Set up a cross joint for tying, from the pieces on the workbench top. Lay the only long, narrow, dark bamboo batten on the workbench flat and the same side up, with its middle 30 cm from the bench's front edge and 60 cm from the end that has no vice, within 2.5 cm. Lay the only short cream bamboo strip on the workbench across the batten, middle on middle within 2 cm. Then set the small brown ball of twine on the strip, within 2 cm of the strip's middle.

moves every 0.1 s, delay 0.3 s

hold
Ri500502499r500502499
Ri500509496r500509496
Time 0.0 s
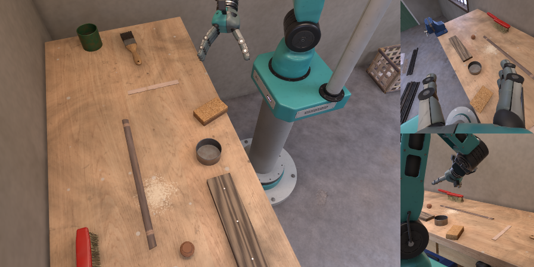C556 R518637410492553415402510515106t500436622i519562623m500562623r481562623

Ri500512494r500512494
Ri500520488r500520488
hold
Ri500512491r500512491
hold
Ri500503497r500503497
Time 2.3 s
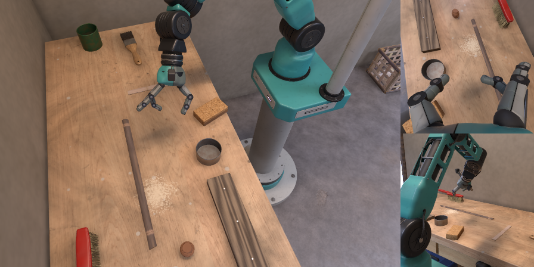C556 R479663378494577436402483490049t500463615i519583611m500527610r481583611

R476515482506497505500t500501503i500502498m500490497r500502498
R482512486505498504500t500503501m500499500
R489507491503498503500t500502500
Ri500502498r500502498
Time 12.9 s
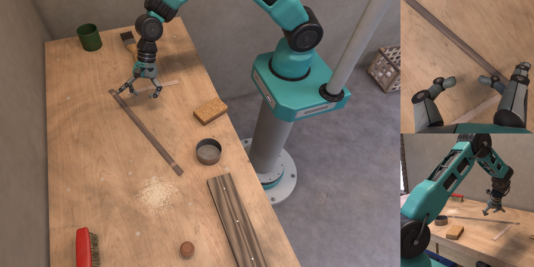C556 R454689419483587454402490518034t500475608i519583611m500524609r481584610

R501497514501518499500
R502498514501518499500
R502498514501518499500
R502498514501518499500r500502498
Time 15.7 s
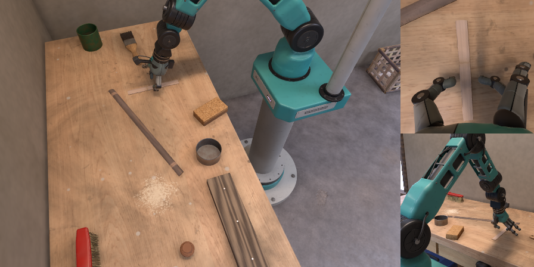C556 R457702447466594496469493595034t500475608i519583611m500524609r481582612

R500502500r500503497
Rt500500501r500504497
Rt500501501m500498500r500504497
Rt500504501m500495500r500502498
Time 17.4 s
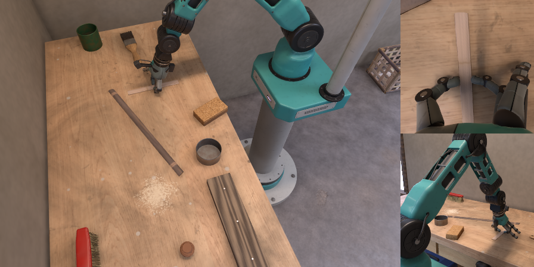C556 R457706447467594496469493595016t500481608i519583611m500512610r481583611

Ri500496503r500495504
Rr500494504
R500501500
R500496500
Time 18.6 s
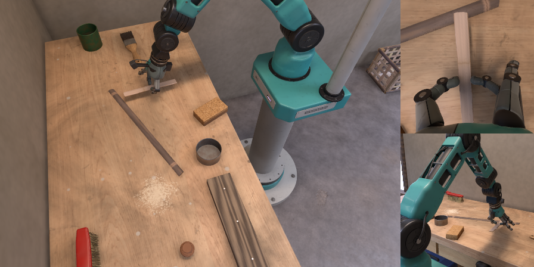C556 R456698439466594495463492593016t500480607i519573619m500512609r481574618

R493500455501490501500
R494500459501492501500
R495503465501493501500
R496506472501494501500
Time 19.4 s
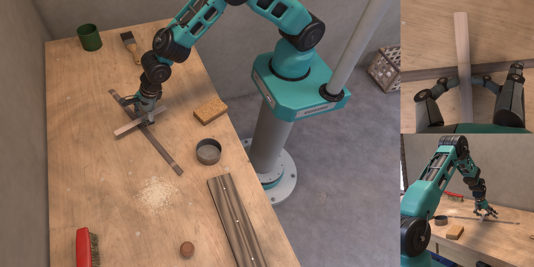C556 R451699402466594490440487579016t500480607i519577616m500512609r481580614

hold
hold
hold
R501501500
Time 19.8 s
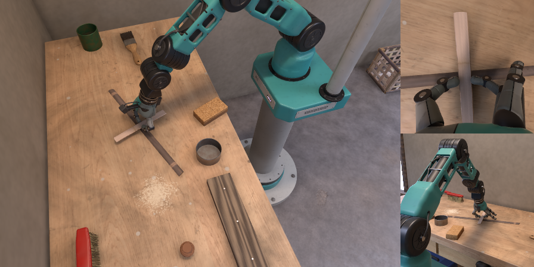C556 R451703399466594490438486577016t500480607i519577616m500512609r481580614

R502502501
R501503501
R500503501
R500504500
R500504500
R500505500
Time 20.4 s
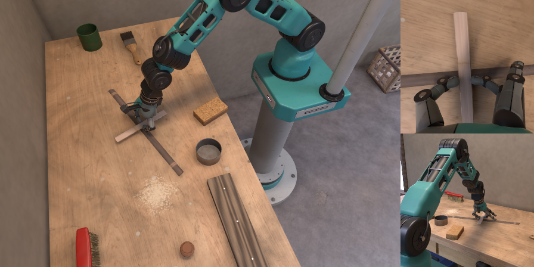C556 R451703399466594490438486577016t500480607i519577616m500512609r481580614

R500500500
hold
hold
hold
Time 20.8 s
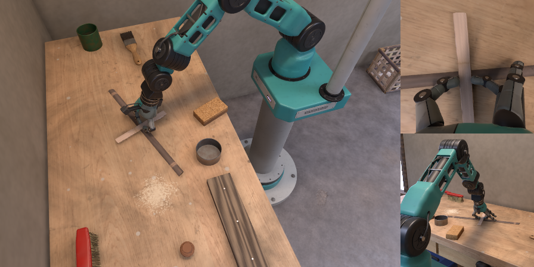C556 R451705399466594490438486577017t500481606i519577616m500512610r481580614

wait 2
Rt500501500m500497498
Ri500501499m500499499
Rt500499500i500501500m500501500
hold
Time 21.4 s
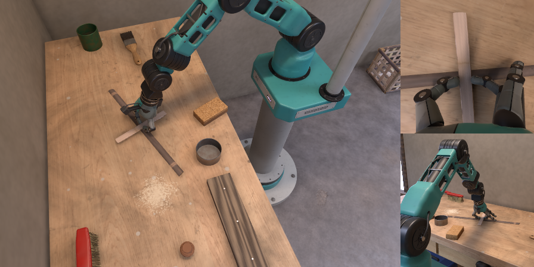C556 R451705399466594490438486577016t500480607i519577616m500512610r481580614

Rt500498500i500501499m500502500
Rm500502500
Rt500496500m500504500
Rt500494500m500504500
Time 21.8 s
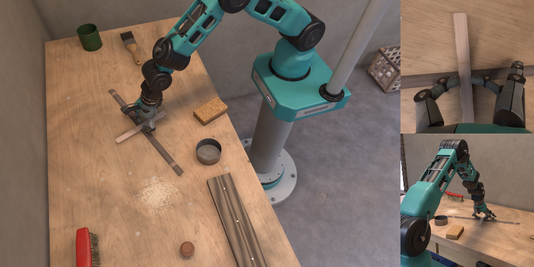C556 R451704399466594490438486577017t500480607i519577616m500512609r481580614

Rt500494500
Rt500495500
Rt500496500
hold
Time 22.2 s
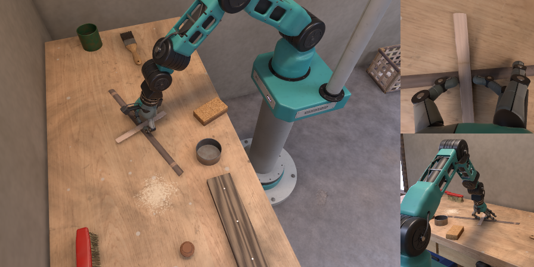C556 R451704399466594490438486577024t500477607i519577615m500516609r481580614

hold
Rt500499501
Rt500500501
hold
Rt500501501
R500499500t500500501i500502498m500504500r500502499
R500491500t500497501i500505496m500507500r500504497
R501481498t500498501i500507495
R504471491499499500500t500500501i500506495
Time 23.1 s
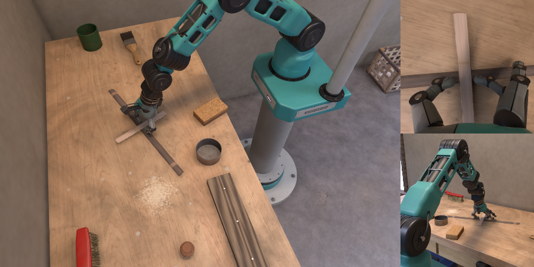C556 R451704399466594490438486577029t500473607i519577615m500517610r481580614

R509466483499498500500t500502500i500504496r500503497
R515471471498498501500t500503500i500503498r500503497
R519481461497497501500r500503497
R522488456496496501500r500502498
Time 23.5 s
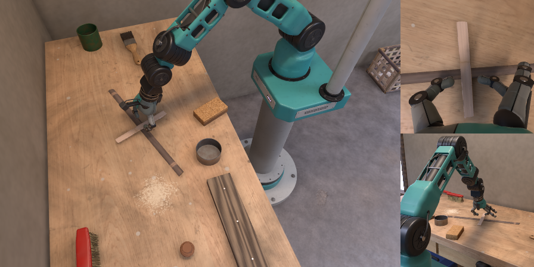C556 R452697398466594489438487577037t500472608i519583611m500523610r481583612

R522490455496496501500
R523491455496496501500r500502498
R522491455496496501500r500505496
R522490455496496501500
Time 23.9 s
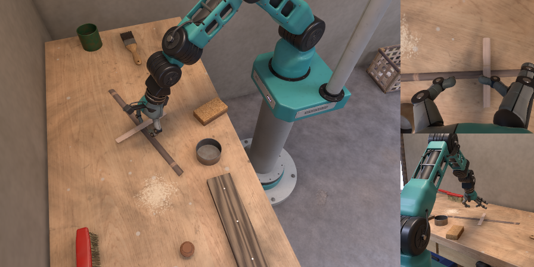C556 R459688385466593485435488575035t500474608i519586608m500524610r481582612

R523491455497496500500
R523491455496496500500
R523492455496496501500
R522491456496497501500
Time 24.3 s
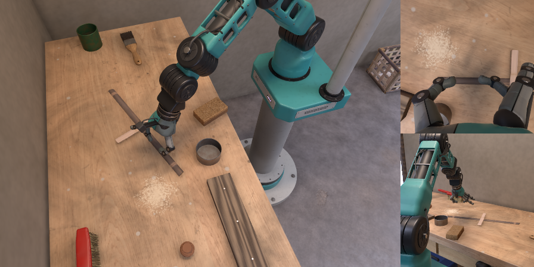C556 R470683363465591476430492571035t500474608i519586608m500524610r481583611

R522491455496497501500
R522491455496496501500
R522491455496496501500
R522491455496496501500
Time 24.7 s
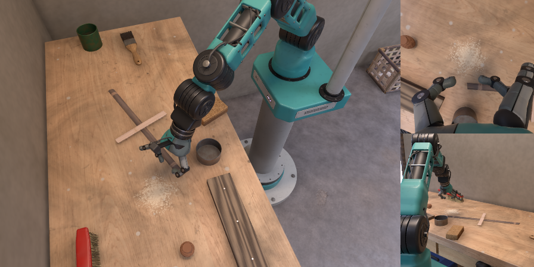C556 R481679343466589470427495568035t500474608i519586608m500524610r481586609

R522491457496496501500
R520492461497497501500
R517493466497497501500
R513495473497497501500
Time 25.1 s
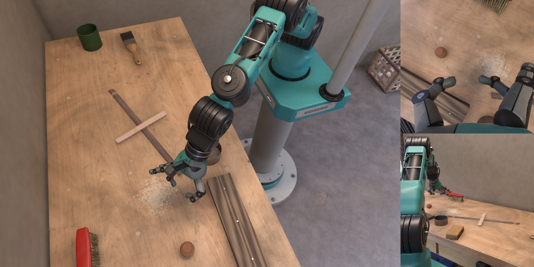C556 R491675323467587463423498564035t500474608i519586608m500524610r481586609

R510496480
R506497488499499500500
hold
hold
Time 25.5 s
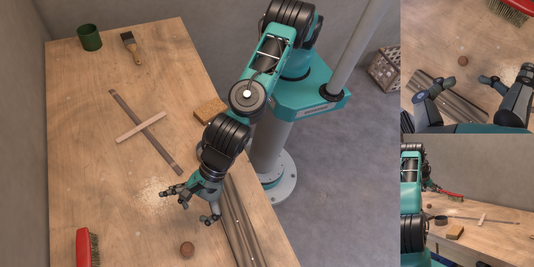C556 R498672309468585458420499560035t500474608i519586608m500524610r481586609

hold
Rt500499502m500501501
Rt500492509m500509509
Rt500479515m500524514
Rt500467513m500534512
Rt500469507m500530506
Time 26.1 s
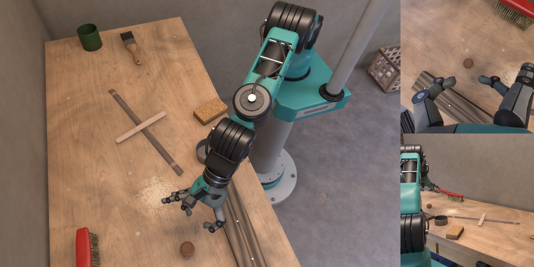C556 R500672305468584457420500559035t500474608i519586608m500524610r481586609

Rm500518500
Rt500489498
hold
hold
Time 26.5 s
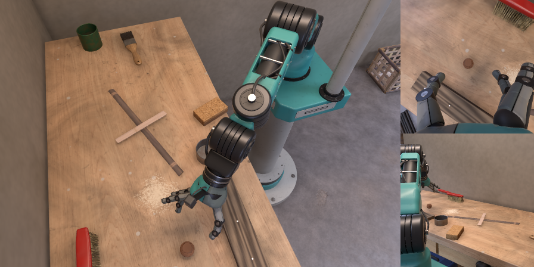C556 R500672306468584457420500559095t500447624i519586608m500556624r481586609

R498507499t500502499m500497500
R496515497t500506500m500493500
R495521496t500509500m500490500
R495524495t500511500m500489500
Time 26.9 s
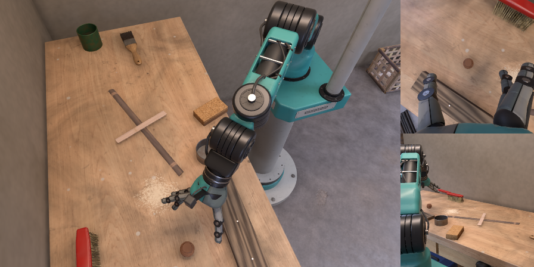C556 R500672306468584457420500559106t500437622i519586608m500563623r481586609

R494525495t500510500m500489500
R494526495t500508500m500489500
R495525494t500506500m500489500
R495525494500501500500t500506499m500489500
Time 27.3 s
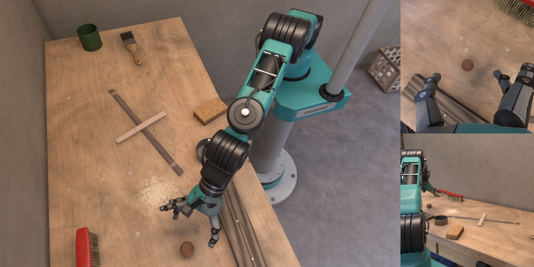C556 R498681304468584457420500559090t500446622i519586608m500551623r481586609

R495523495t500506499m500496500
R496521495t500507499m500495500
R496518495t500508500
R497515496t500500501m500493499
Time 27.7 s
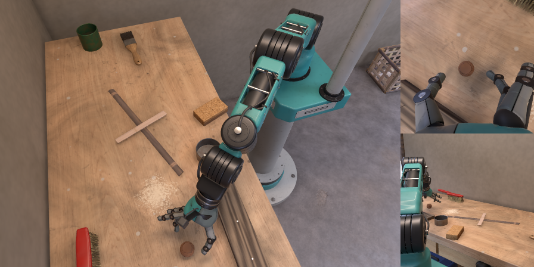C556 R495692301468584457420500560070t500454622i519586608m500539623r481586609

R498512497t500511500i500497503m500477496r500498501
R499509498t500499500i500500499m500501500r500501499
R499505499t500503499m500505500r500501499
Rt500501499i500501499m500511501
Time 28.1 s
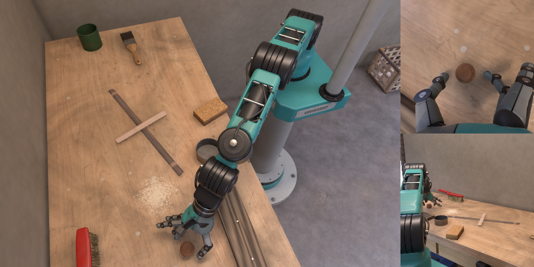C556 R494699299468584457420500560060t500459622i519586609m500534623r481586609

R500500500r500503497
Ri500502498
R500500500t500501500i500502498m500498500r500502498
Rt500504500m500495500
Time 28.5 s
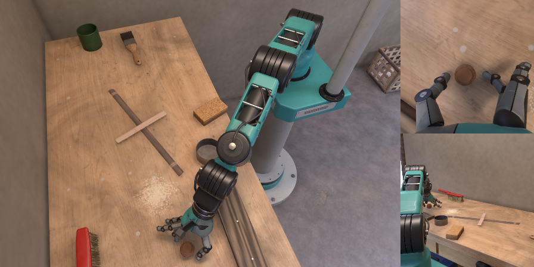C556 R494701299468584457420500560057t500462622i519584611m500534623r481584610

Rt500505500
Rm500495500
Rt500505500m500495500
Rt500505500m500495500
Rt500505500m500495500
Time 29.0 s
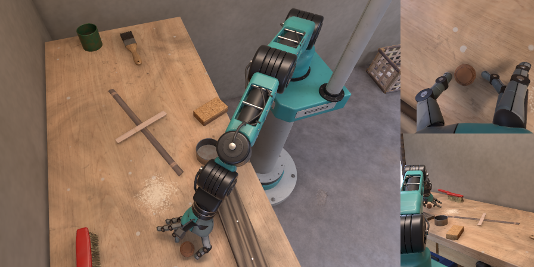C556 R494701299468584457420500560050t500466622i519584611m500531623r481584610

Rt500505500m500496500
Rt500505500m500495500
Rt500505500m500496500
Rt500505500m500496500
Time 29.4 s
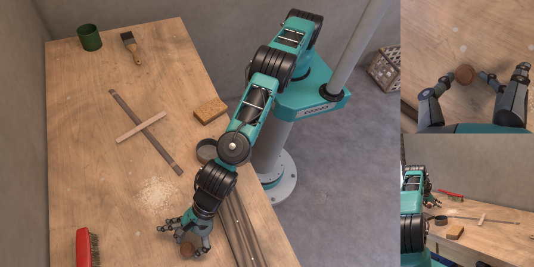C556 R494701299468584457420500560041t500470622i519584611m500526623r481584610

Rt500505500m500496500
Rt500501500m500498500
Rt500504499i500501499m500492498r500501499
Rt500506498i500498502m500489497r500497502
Ri500495504r500494504
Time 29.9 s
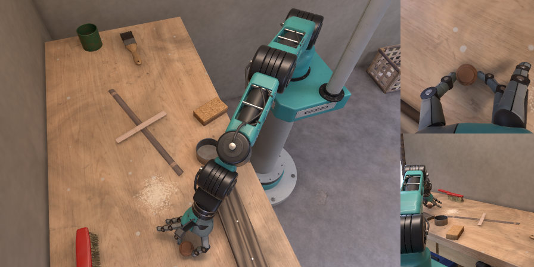C556 R494701299468584457420500560032t500475622i519584611m500522623r481584610

Rt500507498i500494504m500489497r500494505
Ri500494504r500496503
Ri500495503
R500498500i500494504r500499501
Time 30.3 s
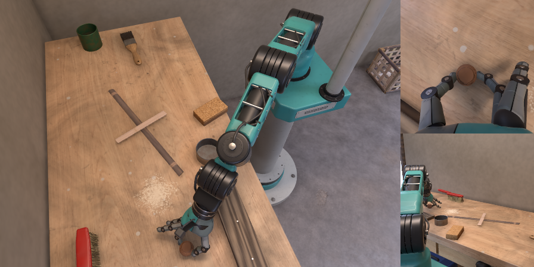C556 R494701299468584457420500560029t500476621i519581613m500520623r481578615

R500490501
R498480504t500507499i500494503
R493474517
R488475532500499500500
R483483543i500496502
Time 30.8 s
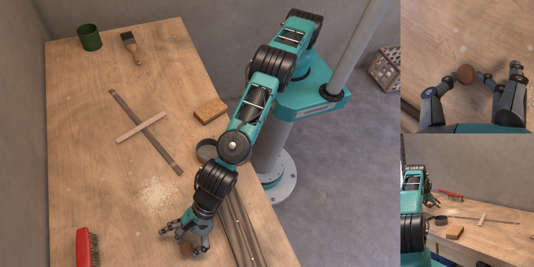C556 R494700299468584457420500560028t500476621i519573618m500519623r481575617

R481494548501499499500
R480499550501499499500
R480499550
R480499551501499500500
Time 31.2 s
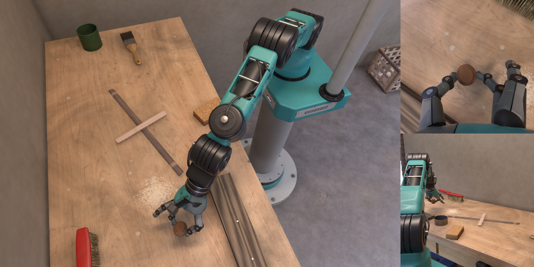C556 R490690309468584457420500559028t500477622i519569620m500519623r481574618

R480500551501499499500
R479500551501499499500
R480499550
R480499550501499500500
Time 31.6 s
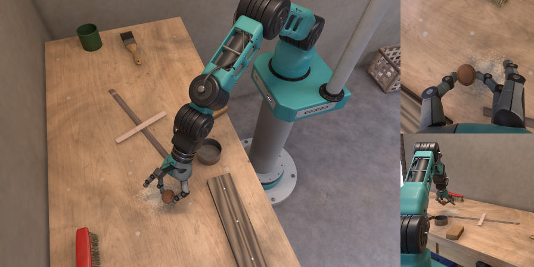C556 R480689333469585457419500558027t500477622i519566622m500519623r481574618

R480499551501499499500
R480499550501499499500
R480500551
R480499550501499500500
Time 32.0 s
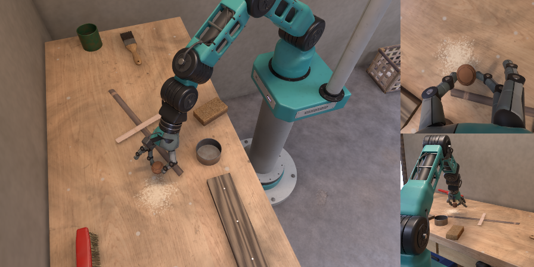C556 R470689355470585457418500557027t500477622i519565622m500519623r481574618

R479499550
R480501550501499499500
R481503548
R485510538
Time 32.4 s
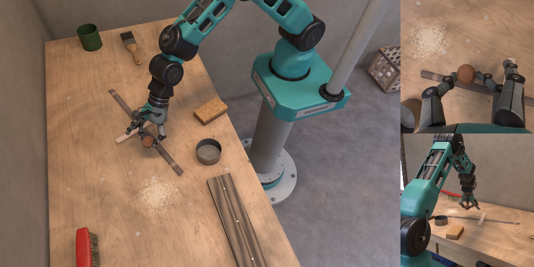C556 R461689377471586458417500556027t500477622i519565622m500519623r481574618

R490517527
R494519514
R497516505500499500500
R500509501
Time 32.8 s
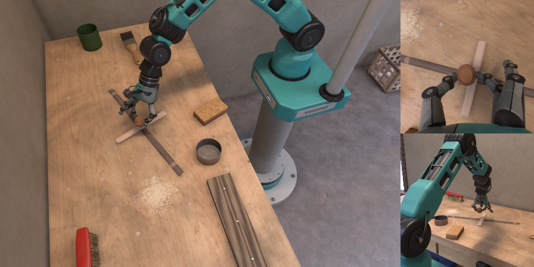C556 R454690395472586458417500555027t500477622i519565622m500519623r481574618

hold
R500500500
hold
hold
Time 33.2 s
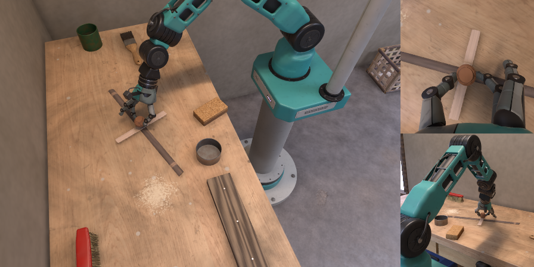C556 R452697400473586458416500554027t500477622i519565622m500519623r481574618

R501501499
R503502498
R502504499
R501504500
R500505500
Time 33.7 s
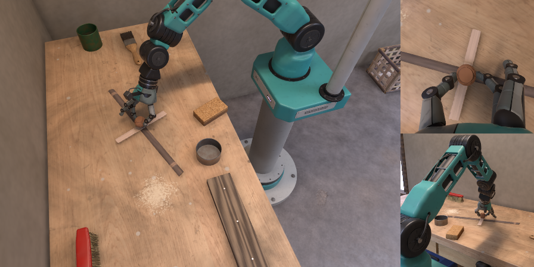C556 R452697400473587458416500554027t500477622i519565622m500519623r481574618

R500505500
R500500500
hold
hold
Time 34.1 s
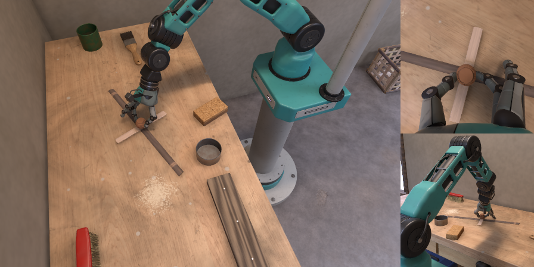C556 R452699400473586458416500554027t500477622i519565622m500519622r481574618

hold
hold
hold
Rm500492498
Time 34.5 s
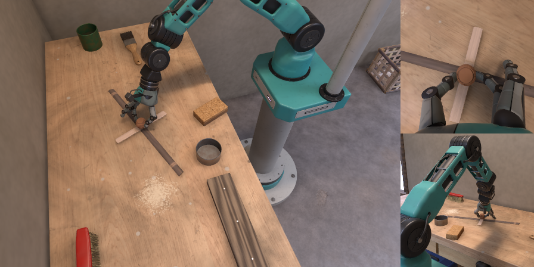C556 R452699400473586458416500554027t500477622i519565622m500519622r481574618

Rt500503499m500496499
Rt500499500m500500501r500501500
Rm500501500
Rt500499500
Rt500499500m500501499
Rt500498500r500499501
Rt500494500i500503499m500506500r500501500
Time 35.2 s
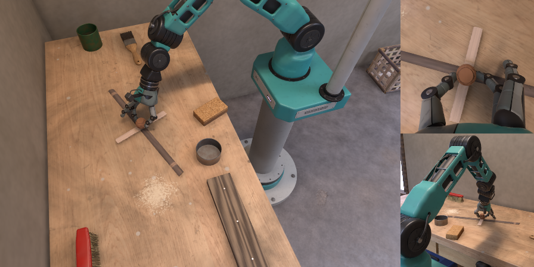C556 R452699400473586458416500554030t500476622i519565622m500521623r481574618

Rt500492500i500511494m500509500r500506496
Rt500494500i500514491m500507501
Rt500498500i500514491
Ri500511492r500507494
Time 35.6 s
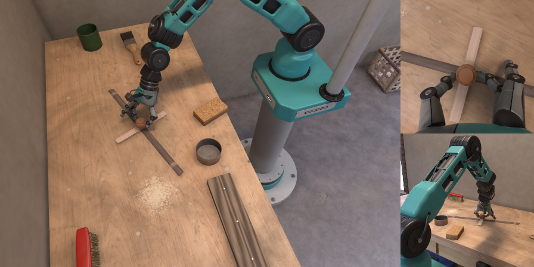C556 R452699400473587458416500555036t500473622i519567621m500524623r481575618

Ri500508494r500506494
Rr500506495
Ri500503497
Ri500502498
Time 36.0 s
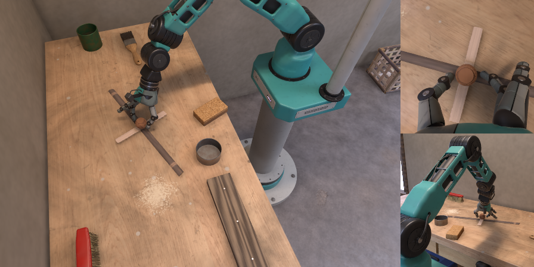C556 R452699400473587458416500555045t500469622i519583611m500529623r481581613

hold
Ri500503497
R501494501t500496500i500503497m500504500
R502485503t500493500m500507500
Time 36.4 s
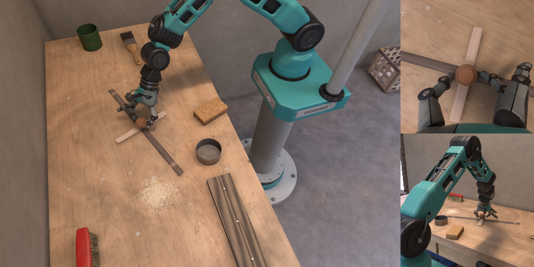C556 R452699400473587458416500555045t500469622i519584610m500529623r481585609

R504473507t500489500m500510500
R506461510t500488500m500512500
R508452511t500487500m500512500
R509449512
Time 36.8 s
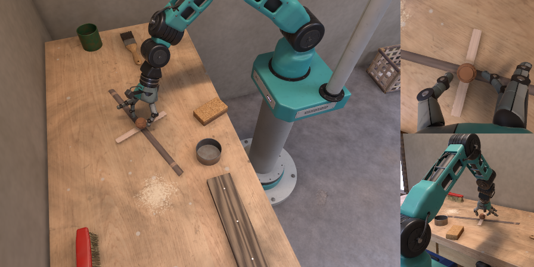C556 R453695401473586458416500555052t500466622i519584610m500533623r481586609

R508452511
R507457510
R505464508
R504472506
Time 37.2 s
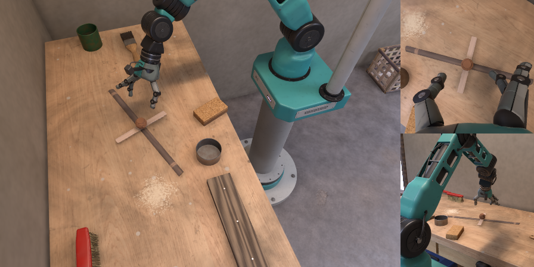C556 R456674406472586458416500555077t500454622i519584610m500545624r481586609

R502483504
R501493502
R500499500
hold
